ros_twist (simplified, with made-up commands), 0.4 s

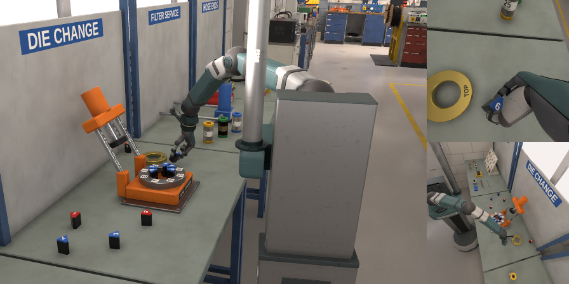R 519 491 45, -29 56 -78, 59 -54 -60, 15, tips 15 26 124, 16 67 125, 7 44 63. Base. Camera -1157 171 754, 93 9 -35, 11 -99 3

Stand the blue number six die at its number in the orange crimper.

twist: {linear: {x: 0.001, y: 0.005, z: -0.001}, angular: {x: -0.10, y: -0.45, z: 1.58}}
gripper: {position: 0.000}
thumb: {thumb_x: 0.000, thumb_y: 0.000, thumb_z: 0.000}
index: {index_x: 0.000, index_y: 0.000, index_z: 0.000}
middle: {middle_x: 0.000, middle_y: 0.000, middle_z: 0.000}
cmd_vel: {linear: {x: 0.000, y: 0.000}, angular: {z: 0.000}}
